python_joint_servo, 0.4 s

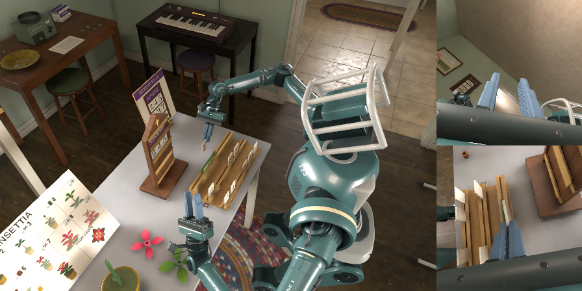R joints 96 53 -93 95 -62 66 -44, 505 -161 936, 8 57 -82, 99 -15 -1, 3. L joints 57 71 -79 111 -125 -71 77, 431 222 1086, 24 -58 78, -82 30 48, 30. Torso joints 298. Base. Camera 212 730 1893, 18 -66 -73, -97 -26 0
right.servo_j([1.680, 0.924, -1.616, 1.652, -1.081, 1.150, -0.775])
right.gripper.move(0.003)
left.servo_j([0.991, 1.243, -1.386, 1.933, -2.175, -1.235, 1.339])
left.gripper.move(0.030)
torso.move(0.298)
base.move(0.000, 0.000, 0.000)

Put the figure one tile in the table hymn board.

right.servo_j([1.635, 0.667, -1.565, 1.110, -1.028, 1.298, -1.032])
right.gripper.move(0.000)
